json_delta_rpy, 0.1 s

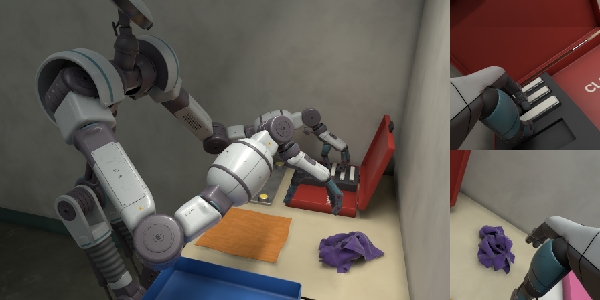R 695 -16 211, 0 0 -100, 100 0 0, 119, tips 21 -14 152, 30 130 154, 6 130 155. L 729 599 64, 5 0 -100, -100 5 -5, 23, tips 22 -36 153, 30 -78 154, 5 -80 156. Base. Camera 785 -1063 802, -30 87 -38, 94 33 0

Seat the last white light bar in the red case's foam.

{"left": {"position": {"x": -3.1, "y": -0.1, "z": 3.7}, "rotation": {"roll": 0.0, "pitch": 0.5, "yaw": 0.5}, "middle": {"middle_x": 1.1, "middle_y": 2.1, "middle_z": -1.4}}}
